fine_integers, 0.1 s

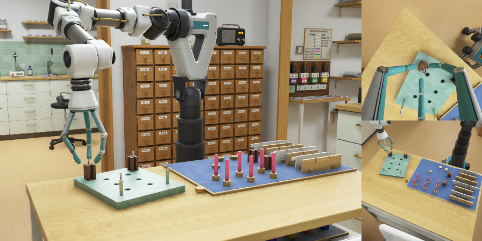R 365 -665 847, -1 5 -100, 2 100 5, 45, tips 0 -27 199, 26 15 199, -26 14 200. Base. Camera 1464 -1134 1145, -80 58 -16, 59 81 0
36494,-66481,84739,-338,-31263,-824,4490,0,-2668,19882,2607,1485,19933,-2636,1403,19956,0,0,0

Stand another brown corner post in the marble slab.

37337,-62197,87976,-64,-31250,-840,4423,0,-2714,19874,2530,1464,19973,-2436,1403,19956,-1,17,-1
